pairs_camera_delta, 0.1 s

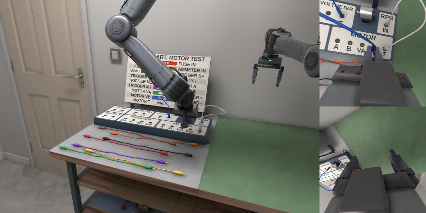R 509 -116 1000, -2 93 36, 86 20 -47, 94. L 132 62 958, 21 50 84, 94 14 -32, 11. Base. Camera 1353, 1 -94 -34

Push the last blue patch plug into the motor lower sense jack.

R: position x=+0 y=+0 z=+0 | L: position x=+13 y=+7 z=+16 rotation rx=+1.2 ry=-0.1 rz=-0.5 grip=-11 | base forward=+0 left=+0 turn_left=+0.0
